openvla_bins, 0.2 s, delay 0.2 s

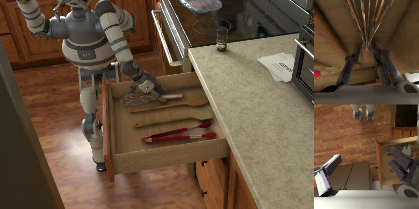R -359 -362 1499, 8 80 59, 100 -5 -8, 120. L 21 -41 1607, 60 49 63, -14 -71 69, 36. Camera 946, -8 -80 -59

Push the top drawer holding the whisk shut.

128 128 128 128 128 128 255 123 115 116 130 132 129 77
